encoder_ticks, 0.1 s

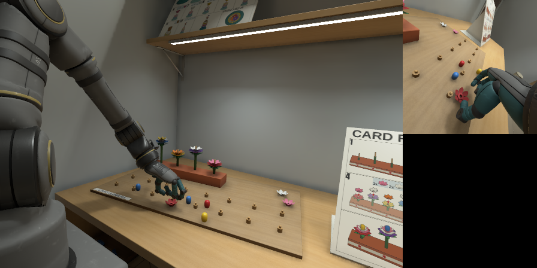R joints -65 26 -44 126 -32 42 139, 411 28 35, 21 1 -98, 6 -100 0, 24, tips 14 14 91, 13 65 91, 5 36 62. Torso joints 497. Base. Camera -11 -340 314, 83 54 -16, 55 -83 5
1310,2343,1550,3487,1684,2530,3633,24,14,14,91,13,65,91,5,36,62,497,0,0,2048

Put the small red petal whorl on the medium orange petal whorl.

1330,2394,1569,3476,1700,2492,3640,24,13,14,90,13,65,91,5,36,62,497,0,0,2048
